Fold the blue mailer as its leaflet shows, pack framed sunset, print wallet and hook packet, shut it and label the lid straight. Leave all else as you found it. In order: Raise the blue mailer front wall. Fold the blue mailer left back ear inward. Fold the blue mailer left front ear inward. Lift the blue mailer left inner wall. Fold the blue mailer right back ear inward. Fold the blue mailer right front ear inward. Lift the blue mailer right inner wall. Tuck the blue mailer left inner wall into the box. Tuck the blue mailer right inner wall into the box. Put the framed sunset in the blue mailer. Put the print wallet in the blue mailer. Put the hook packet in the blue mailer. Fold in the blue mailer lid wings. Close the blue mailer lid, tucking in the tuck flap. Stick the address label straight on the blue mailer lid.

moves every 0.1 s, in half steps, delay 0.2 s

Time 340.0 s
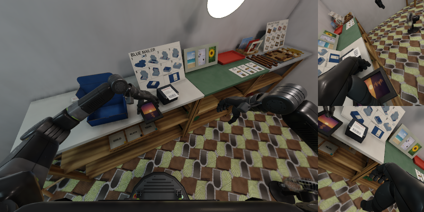C550 R578606326502600493474507596060t515509625i521584625m504584625r487585621l472587609e629582247 L483618347507599491410502455096t515512623i521394624m504394625r488393622l472396602e399589295 E500548

hold
hold
hold
hold
hold
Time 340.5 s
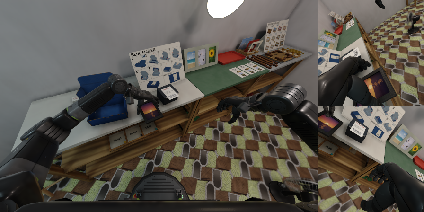C550 R578606327502600493474507596060t515509625i521584625m504584625r487585621l472587609e629582248 L483618348507599492411502455096t515512623i521394624m504394625r488393622l472396602e399589295 E500548

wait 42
L499518526
L500536554
L501548574
L501546570
L500530546
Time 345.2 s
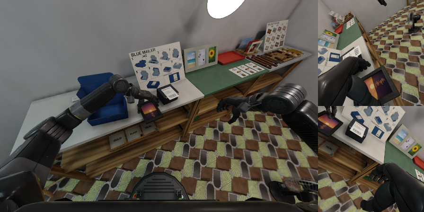C550 R578606327502600493474507596060t515509625i521584625m504584625r487585621l472587609e629582248 L483622352507599491411502455096t515512623i521394624m504394625r488393622l472396602e401590297 E500548

L499512518
hold
hold
hold
hold
